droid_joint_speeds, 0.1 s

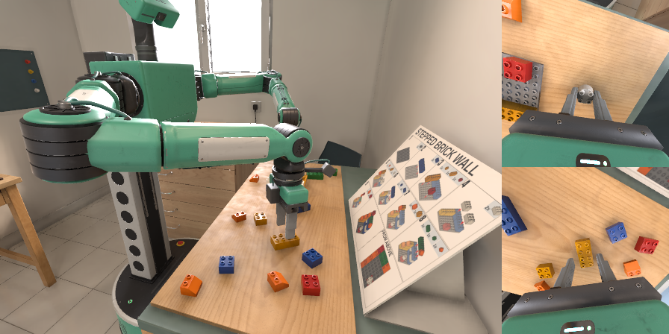R joints 84 51 -92 93 -94 84 9, 625 -318 61, 0 0 -100, 54 -84 0, 44. L joints 94 37 -110 106 88 -72 74, 552 154 29, 0 0 -100, -8 100 0, 30. Torso joints 630. Base. Camera 690 -795 406, -28 89 -37, 96 30 -1

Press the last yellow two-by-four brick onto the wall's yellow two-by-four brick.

[0.00, 0.00, 0.00, 0.00, 0.00, 0.00, 0.00, 0.60, 0.10, -0.24, 0.16, 0.02, 0.15, -0.17, 0.10, 1.00, -0.001, 0.000, 0.000, 0.00]
